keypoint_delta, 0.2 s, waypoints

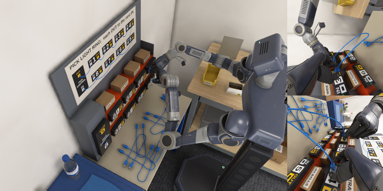R 71 1011 1103, -65 70 29, -42 -1 -91, 21, tips 15 22 124, 15 73 126, 6 43 71, -10 40 63, -21 40 58. L 84 982 975, -63 70 33, -46 0 -89, 2, tips 14 -35 124, 15 -61 126, 7 -45 63, -10 -43 56, -22 -42 51. Base. Camera 1280, 1 76 65, 100 -1 0

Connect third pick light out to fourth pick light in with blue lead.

R500500500502500504498500496t501499500i500500500m500500503r500500503l500500501 L500500500502500504498500496t502484494i503516494m500500500r500500500l500500500 B500500500
